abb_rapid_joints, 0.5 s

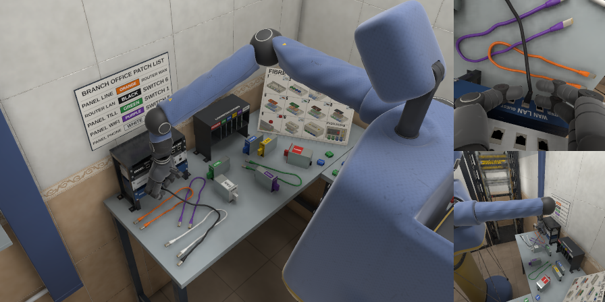R joints 91 7 -113 87 -66 -7 66, 787 103 70, 14 -1 -99, -25 97 -4, 19, tips 0 -22 159, 15 20 160, -15 20 160. Torso joints 896. Base. Camera -125 637 1205, 54 -51 -67, -69 -73 1
MoveAbsJ [90.7,7.3,-113.1,87.3,-66.2,-6.7,65.7], vmax, fine, tool0;
g_MoveTo 19.0;
Set_thumb [0.0,-21.5,158.5];
Set_index [15.2,20.0,159.7];
Set_middle [-15.2,20.0,159.7];
Set_torso [896.0];
Set_base [0.0,0.0,0.0];

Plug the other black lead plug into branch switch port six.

MoveAbsJ [93.6,8.5,-111.6,96.5,-68.5,-6.8,69.1], vmax, fine, tool0;
g_MoveTo 19.2;
Set_thumb [0.0,-21.5,158.4];
Set_index [15.2,19.9,159.9];
Set_middle [-15.2,20.4,159.7];
Set_torso [889.5];
Set_base [0.1,0.0,0.0];
